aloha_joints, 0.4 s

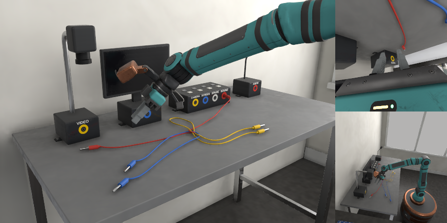R joints -10 6 108 46 47 -79, 752 240 883, 32 60 -74, -88 47 0, 31. Camera -95 719 1235, 77 -56 -32, -59 -81 -1
[-0.172, 0.101, 1.879, 0.808, 0.826, -1.374, 0.29]

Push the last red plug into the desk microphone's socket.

[-0.302, 0.184, 1.811, 0.850, 0.824, -1.414, 0.29]
